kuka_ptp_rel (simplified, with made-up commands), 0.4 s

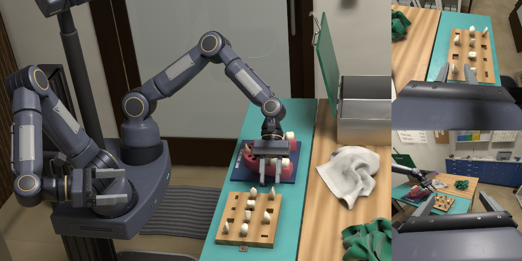R joints 30 -22 -47 115 57 87 58, 249 -425 331, 91 38 -17, 39 -92 7, 110. L joints 5 55 28 79 7 44 97, 555 -58 90, 1 -74 -67, -100 -1 0, 36. Torso joints 449. Base. Camera 817 -1501 1195, -27 81 -52, 96 24 -12

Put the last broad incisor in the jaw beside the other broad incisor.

R: PTP_REL {A1 -0.01, A2 0.01, A3 -0.05, A4 -0.01, A5 0.00, A6 0.04, A7 -0.02}
L: PTP_REL {A1 -0.01, A2 4.24, A3 -0.61, A4 -1.58, A5 -0.24, A6 -1.60, A7 -2.13}
